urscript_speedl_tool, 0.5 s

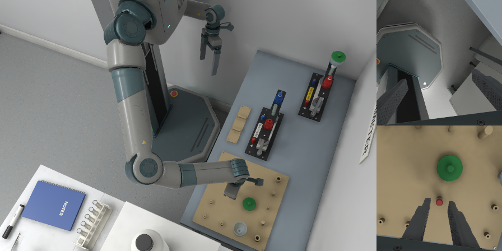R 98 1490 435, 0 100 0, -41 1 -91, 35. L 5 1472 1059, -13 92 -36, 38 -29 -88, 128. Base. Camera 2309, -5 89 45, 100 6 0

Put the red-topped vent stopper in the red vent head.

speedl(in_tool([0.000, -0.001, 0.052, 0.00, 0.00, 0.00]), a=5) # right
rq_move(185) # right
speedl(in_tool([0.000, 0.000, 0.000, 0.00, 0.00, 0.00]), a=5) # left
rq_move(0) # left
set_base([0.000, 0.000, 0.000])
